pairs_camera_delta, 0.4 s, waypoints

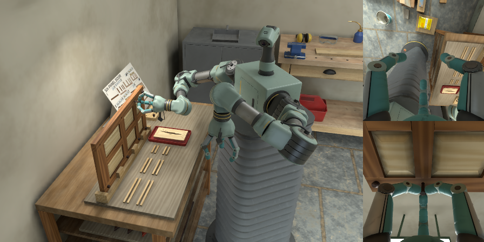R -223 -99 1816, -96 -12 23, -24 3 -97, 10, tips 0 -14 131, 11 6 132, -11 6 132. L 141 115 1267, 2 85 53, -94 20 -27, 80, tips 0 48 146, 41 -24 147, -41 -24 147. Base. Camera 2012, -3 -85 -53

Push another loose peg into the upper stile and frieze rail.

R: position x=-12 y=-1 z=+3 grip=-10 thumb thumb_x=+0 thumb_y=+5 thumb_z=-2 index index_x=-8 index_y=-4 index_z=-5 middle middle_x=+7 middle_y=-4 middle_z=-4 | L: position x=+0 y=+0 z=+0 grip=+1 thumb thumb_x=+0 thumb_y=-1 thumb_z=+0 index index_x=+0 index_y=+0 index_z=+0 middle middle_x=+0 middle_y=+0 middle_z=+0
